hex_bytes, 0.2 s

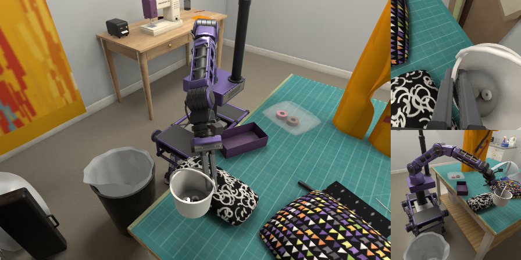R 43 547 403, 12 71 -69, -96 -10 -27, 6. Camera 730, 0 65 76, 100 0 0

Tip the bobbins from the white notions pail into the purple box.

6F46856A58A3818759FFD
